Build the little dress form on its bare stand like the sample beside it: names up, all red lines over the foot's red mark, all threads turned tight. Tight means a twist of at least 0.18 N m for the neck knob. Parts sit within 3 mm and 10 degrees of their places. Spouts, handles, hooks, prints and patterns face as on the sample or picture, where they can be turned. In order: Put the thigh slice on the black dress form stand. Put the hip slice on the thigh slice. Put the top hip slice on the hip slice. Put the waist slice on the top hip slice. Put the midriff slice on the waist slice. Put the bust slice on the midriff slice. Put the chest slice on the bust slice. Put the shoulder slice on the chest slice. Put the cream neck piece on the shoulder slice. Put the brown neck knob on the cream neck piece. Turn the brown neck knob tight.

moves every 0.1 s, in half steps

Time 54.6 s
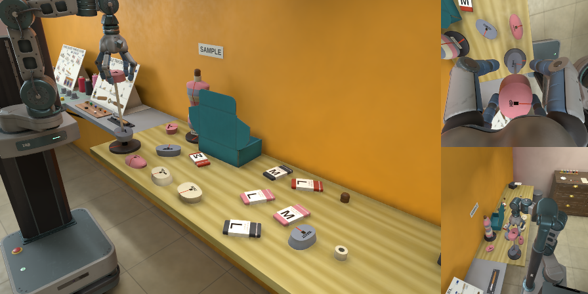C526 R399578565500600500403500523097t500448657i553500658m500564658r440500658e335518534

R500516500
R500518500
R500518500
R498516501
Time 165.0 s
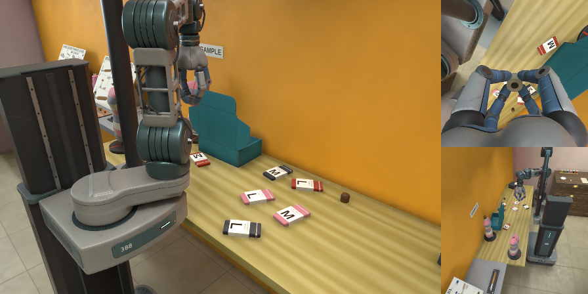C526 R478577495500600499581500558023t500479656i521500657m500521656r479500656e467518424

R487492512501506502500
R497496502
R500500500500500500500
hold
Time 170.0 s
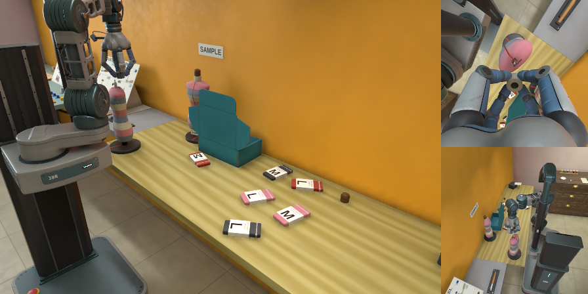C526 R398576574500600500587500550023t500479656i521500656m500521656r479500656e389518502

R464506511
R476508507
R487512502
R497514500
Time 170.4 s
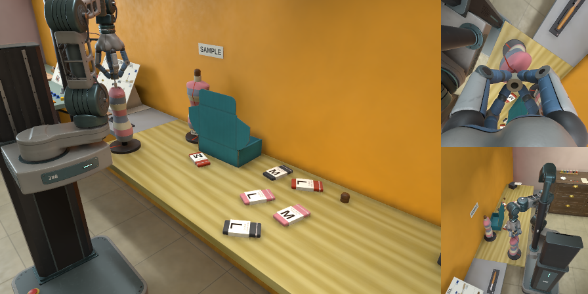C526 R392578575500600500587500550023t500479656i521500656m500521656r479500656e389518503

R502516499t500521489i463501474r536501475
R502518499
R500518500
R500518500
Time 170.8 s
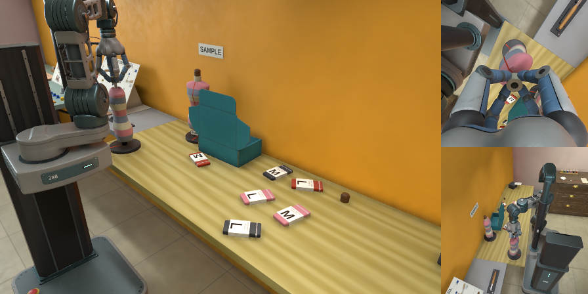C526 R392582575500600500587500549023t500479656i521500656m500521656r479500656e389518503

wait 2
R500500500
hold
R500502500
R500510500
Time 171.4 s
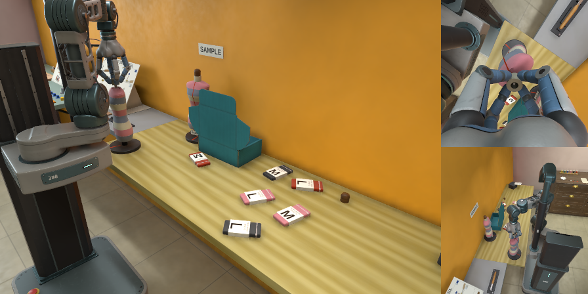C526 R392584575500600500587500550023t500479656i521500656m500521656r479500656e389518503

R499518498
R499518498
R500514500t500516492i471501482m499471482r529501482
Rt500506498i489500495m500490495r510500495
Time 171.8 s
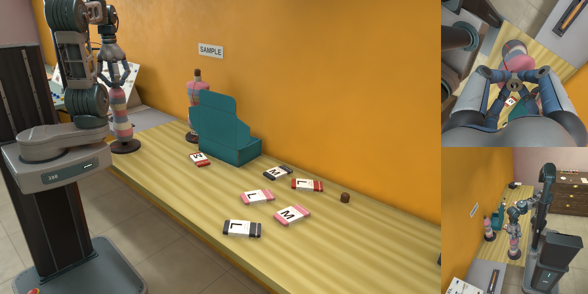C526 R392587575500600500587500549023t500479656i521500656m500521656r479500656e389518503

Rt500499500i501500500m500501500r499500500
Rt500497500i503500500m500503500r497500500
Rt500495500i505500500m500505500r495500500
Rt500486500i514500500m500514500r486500500
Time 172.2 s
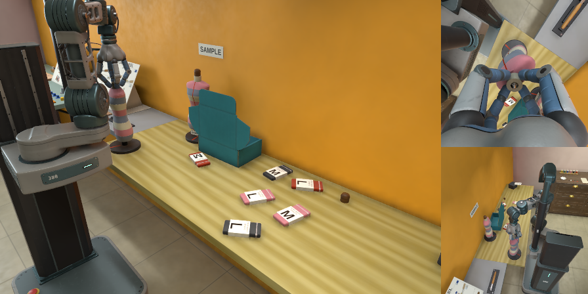C526 R392587575500600500587500550030t500476656i524500657m500524656r476500656e389518503

Rt500487501i514500501m500514501r486500501
Rt500491501i510500501m500510501r490500501
hold
Ri501500500
hold
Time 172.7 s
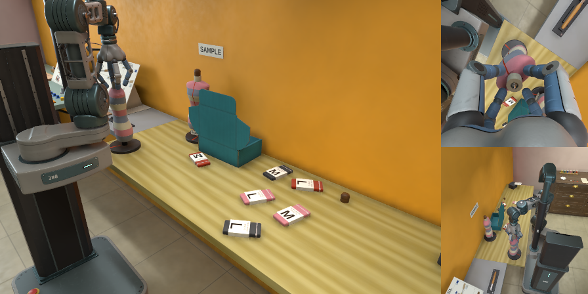C526 R392587575500600500587500550055t500463658i537500658m500537657r463500657e389518503

hold
R500484500
R500470500
R506458498500498500500
